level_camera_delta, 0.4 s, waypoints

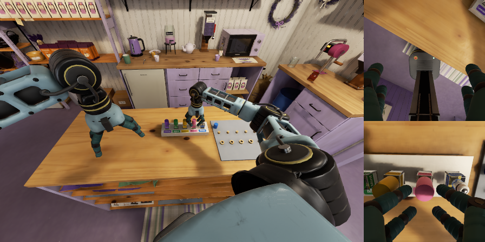R 77 537 494, 0 100 0, 100 0 6, 33, tips 18 -25 131, 19 25 131, -19 19 131, -19 -20 131. L -199 324 225, 0 100 0, 84 0 54, 112, tips 19 66 131, 19 -66 131, -19 -66 131, -19 66 131. Head -33 47. Camera 637, 0 73 68, 100 0 0

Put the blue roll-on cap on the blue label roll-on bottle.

R500500504500500500496t500502500i500498500m500502500r500498500 L500500500500500500500
